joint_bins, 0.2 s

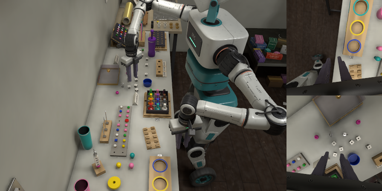R joints 102 30 -114 100 -82 70 -61, 451 -124 105, -1 1 -100, -80 -61 0, 40. L joints 116 98 -120 127 -95 89 -57, 299 419 123, 0 0 -100, 100 5 0, 25. Torso joints 386. Base. Camera 578 1018 1029, -12 -72 -69, -99 17 0

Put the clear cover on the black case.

124 138 129 107 129 133 71 80 128 128 128 128 128 128 128 50 128 128 128 128
